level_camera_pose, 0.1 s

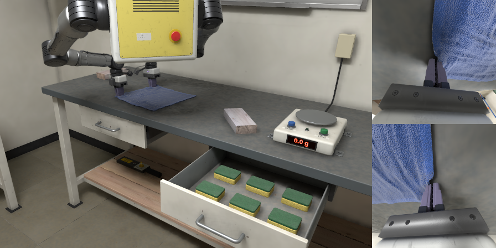R -194 518 1777, 7 100 -7, -73 10 68, 3. L -356 519 1600, 8 99 -6, 73 -10 -68, 2. Base. Camera 700, 1 40 92, 100 -1 0
R452630694507600493427510568003 L411630650508599494573490432002 B500500500

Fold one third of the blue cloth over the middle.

R453630693507600494427509568000 L412630648507600494573491432000
